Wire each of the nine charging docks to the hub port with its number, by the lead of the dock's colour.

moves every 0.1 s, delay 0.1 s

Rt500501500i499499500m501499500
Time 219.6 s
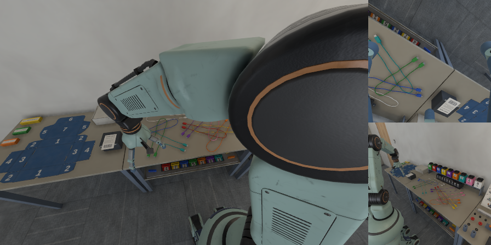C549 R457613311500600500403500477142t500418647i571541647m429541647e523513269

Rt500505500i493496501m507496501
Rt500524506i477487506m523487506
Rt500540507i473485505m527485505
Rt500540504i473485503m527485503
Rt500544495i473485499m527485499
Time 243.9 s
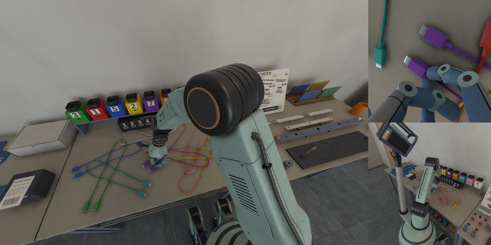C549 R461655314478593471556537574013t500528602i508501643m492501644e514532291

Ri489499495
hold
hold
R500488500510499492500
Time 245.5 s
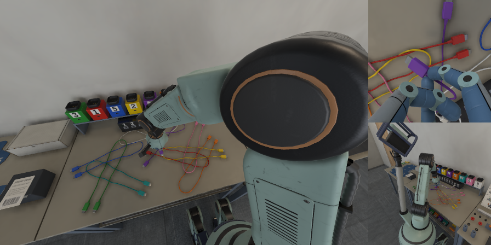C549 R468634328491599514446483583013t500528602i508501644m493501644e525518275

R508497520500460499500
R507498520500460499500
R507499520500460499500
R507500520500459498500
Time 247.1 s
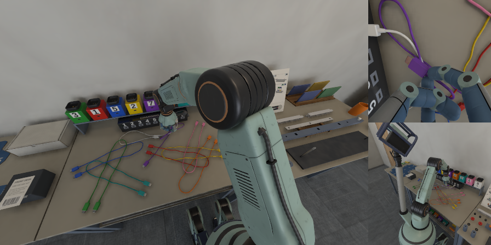C549 R478640361500600509480509402013t500528602i508501644m493501644e520532294

R500515522515469501500
R498513523515482502500
R497511522514494503500
R497506513509499502500
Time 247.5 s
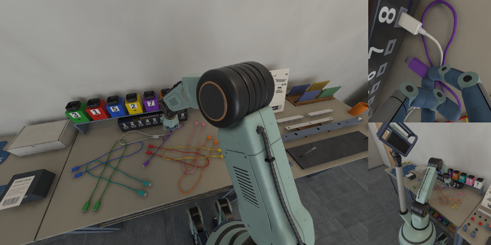C549 R478647371492596528521529407013t500528602i508501644m493501644e520533296

R499501504503500501500
R500499500
hold
R500500501
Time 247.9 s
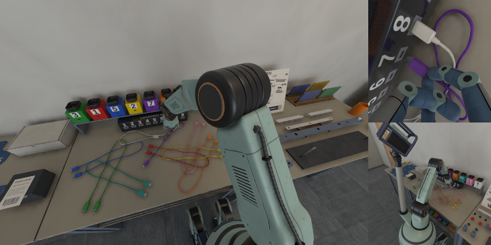C549 R477648374490593535521536409013t500528602i508501644m493501644e520534296

R499499503500499498500
R498499505501499495500
R498500505
R498500504500500498500
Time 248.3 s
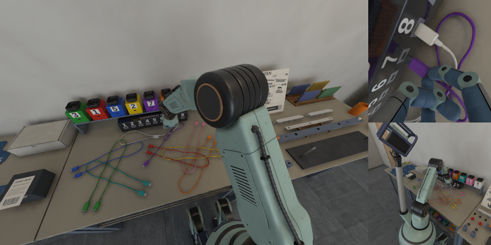C549 R477648375493593535524536410013t500528602i508501644m493501644e519535297

R499499504
R499499505
R499499505
R498500506
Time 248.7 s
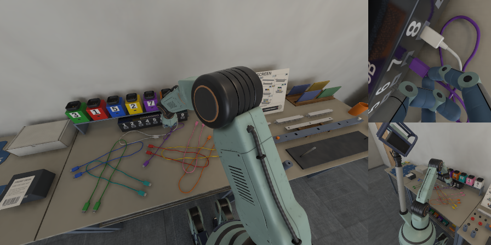C549 R477647377495594535524535410013t500528602i508502644m493502644e518536298

R498500507
R498499508
R498499509
R498499509
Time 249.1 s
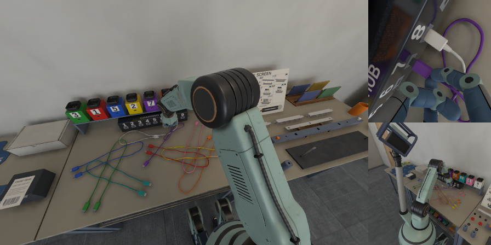C549 R476647379495594535524535409015t500528602i507507645m494507645e518537299

R497499510
R497498511i490490493
R497499510
hold
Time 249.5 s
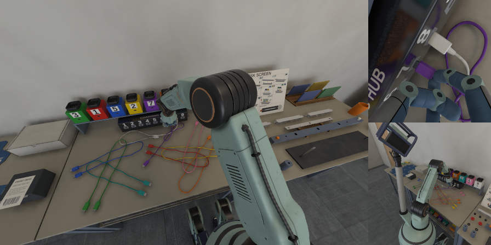C549 R476647381495594534524534409020t500528602i507512646m494512645e517539300

hold
R498499507
hold
R497499509
R496499510
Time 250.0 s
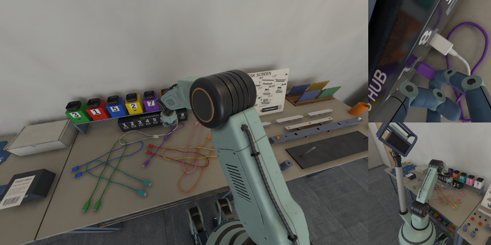C549 R476647381495594534524534409021t500528602i507512646m494512645e517539300

R497499510
R497499509
hold
hold
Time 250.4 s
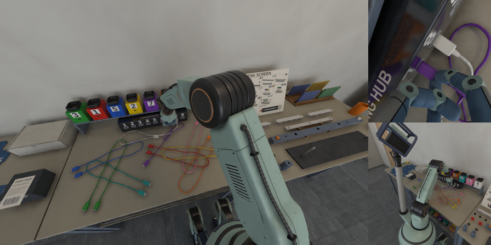C548 R475647382495594534524534409022t500528602i507513646m494513645e517539301

R500502501
R501502496
R500502497
Ri490493494m510493494
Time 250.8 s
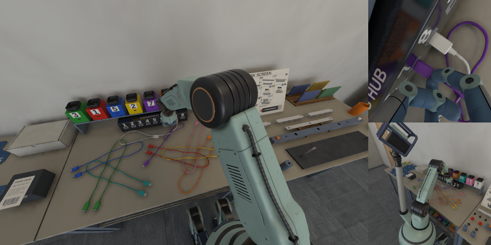C549 R476647380495594534524535409015t500528602i507507645m494507645e517538300

Rm510495494
Ri489495494m510496494
Ri505503499m495503500
Ri511506499m489506499
R500500501i511506499m489506499
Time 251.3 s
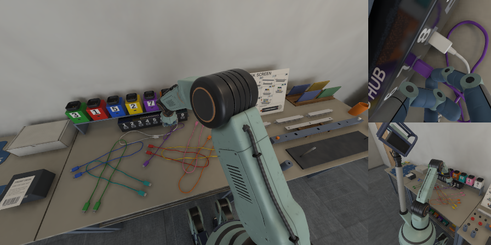C549 R476647380495594535524535410017t500528602i509508644m493507644e517538299

Ri511505500m489505500
Ri502500502m497500502
Ri498498503m501498503
Ri496497502m503497502
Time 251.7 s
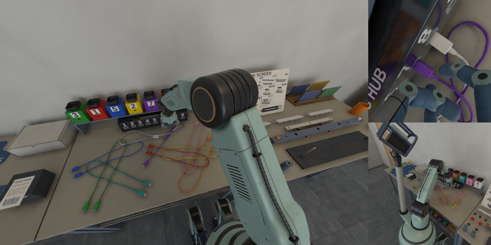C549 R476647380495593535524535410032t500528602i519512645m482512645e518538299

Ri497497501
hold
hold
R509485497500503501500
R521472495501508501500m500499501
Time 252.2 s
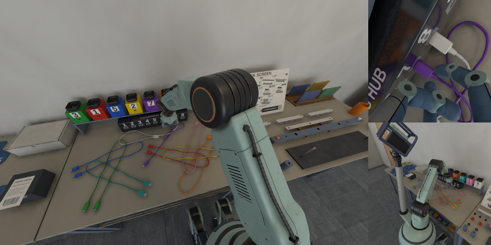C549 R476647380495593535524535410027t500528602i515509646m485509646e518538299

R537476496501515501500
R549489499502522501500
R553497501502526501500
R554501500502527501500
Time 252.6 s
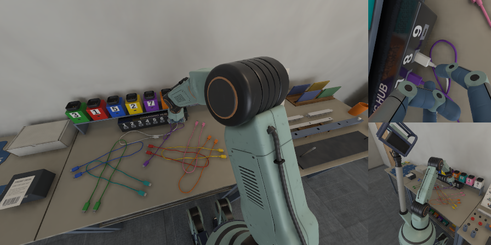C549 R491638379500593538504538407026t500528602i515509646m485509647e525530294

R552506500502524500500
R545510500502520500500
R530518500501513500500
R517523500501506500500
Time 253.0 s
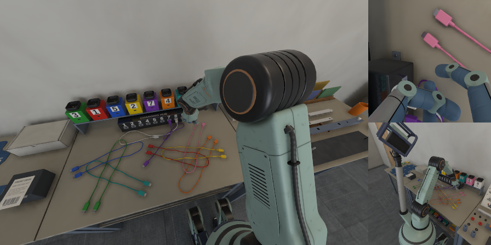C549 R513640379512592538471540413026t500528602i515509646m485509647e530528293

R507516500500502499500
hold
hold
hold
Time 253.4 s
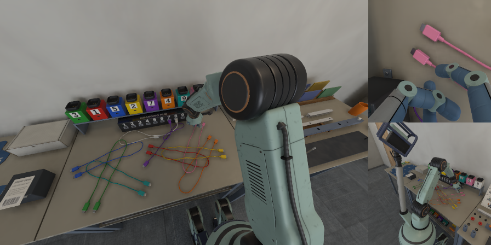C549 R518647378515591538466541415026t500528602i515509646m485509647e531530296

R502508509
R504517517501499500500
R504519515
R502515508
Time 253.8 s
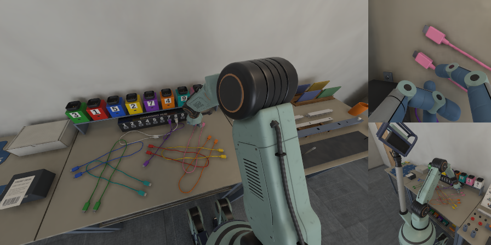C549 R518650382515591538467541415026t500528602i515509646m485509647e530533300

R501510502
R500508500
R500504500
Rm499502500
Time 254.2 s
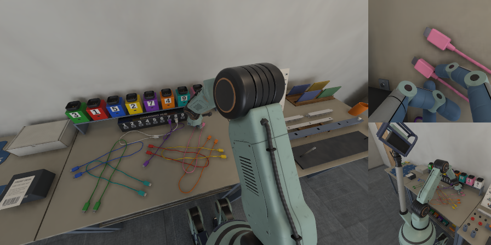C549 R519655384515591539467541415025t500528602i515508646m485508646e530536303

Ri499502501m499503500
Ri499503502m499505501
Ri490497500m509498500
Ri480491490m519491491
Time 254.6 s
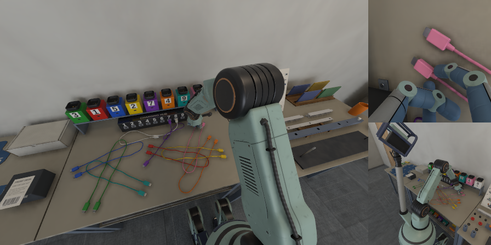C549 R519655384515591539467542415024t500528602i514507646m485508646e530537303

Ri483492491m517492492
Ri486495492m513495493
Ri488499495m510499496
Ri488499494m509500496
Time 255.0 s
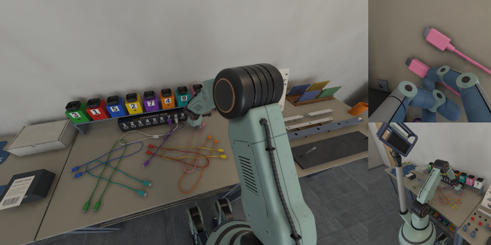C549 R519656384515591539467541415011t500528602i506501644m493502644e530537303

hold
hold
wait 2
R495484498500499500500
R488469495499497500500
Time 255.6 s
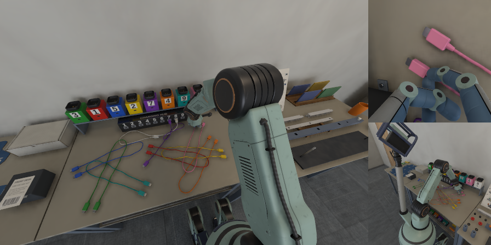C549 R519655384515591539467541415011t500528602i506501644m493502644e530537303

R471468486499492500500
R454477479498486500500
R444486475497482500500
R442493473497480500500
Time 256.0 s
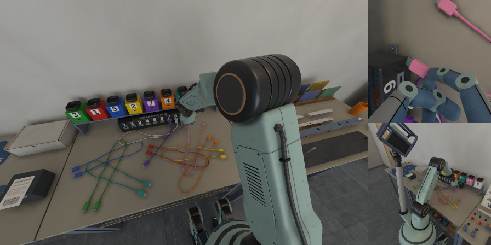C549 R504643378509592539481540410011t500528602i506501644m493502644e528530295

R442498473497480500500
R442501475497480500500
R446506484498483499500
R454511495498488500500
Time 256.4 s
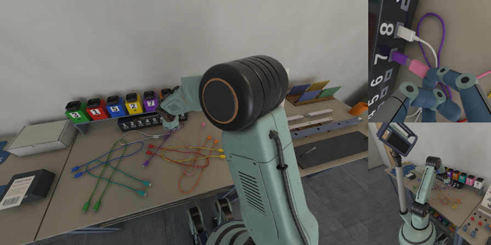C549 R478642367499593536508536407011t500528602i506501644m493502644e521529291

R469512510499493500500
R484510519
R494505515500499501500
hold
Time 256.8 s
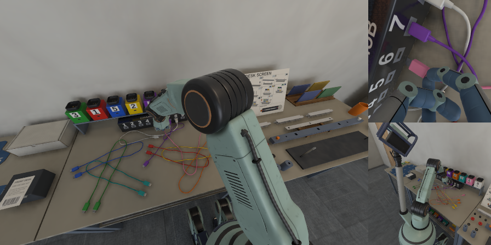C549 R467647371497594535517535408011t500528602i506501644m493502644e513536295

hold
hold
hold
R500500503499501501500
